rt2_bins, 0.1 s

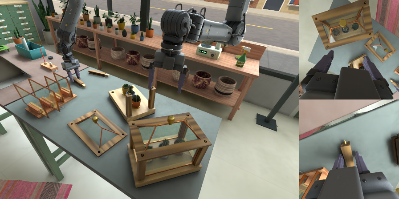R 303 -533 22, 3 17 -99, -99 15 0, 38. L 421 159 296, 15 6 -99, 35 -94 0, 94. Base. Camera 874 334 607, -70 -36 -61, -51 86 8

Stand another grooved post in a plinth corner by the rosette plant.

0 128 129 127 128 128 128 254 128 128 128 128 128 128 0 128 128 128
